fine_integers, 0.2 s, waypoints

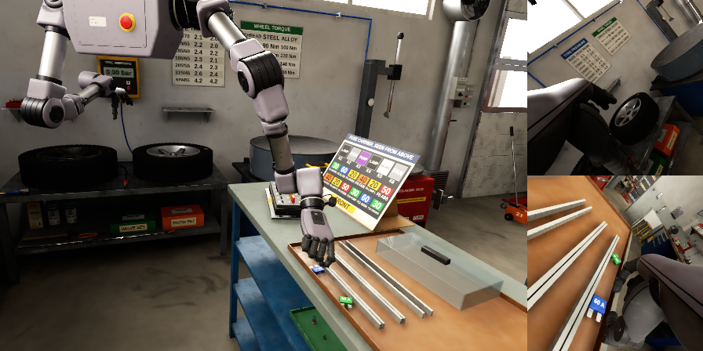R -208 -615 35, -14 14 -98, -89 -45 6, 17, tips 15 24 109, 23 69 109, 5 44 74, -11 40 66, -27 37 59. L 408 288 310, 47 8 -88, -88 10 -46, 96, tips 15 12 123, 26 -105 124, 5 -106 125, -16 -106 122, -40 -102 103. Base. Camera -1004 -588 508, 94 14 -29, 17 -98 5
-20794,-61487,3476,-26192,16126,2977,1721,1524,2397,10861,2288,6869,10933,500,4367,7447,-1133,4029,6587,-2700,3736,5905,40791,28789,30988,-18291,19843,-3758,9600,1502,1198,12309,2592,-10543,12444,500,-10620,12530,-1612,-10634,12168,-3973,-10203,10318,0,0,0

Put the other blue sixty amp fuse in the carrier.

-20987,-61557,3406,-26008,16638,2787,1697,1528,2390,10863,2266,6802,11010,500,4366,7387,-1134,4028,6597,-2701,3735,5913,40789,28799,30986,-18291,19843,-3758,9600,1500,1195,12310,2592,-10540,12445,500,-10616,12531,-1612,-10633,12168,-3972,-10201,10319,8,3,0
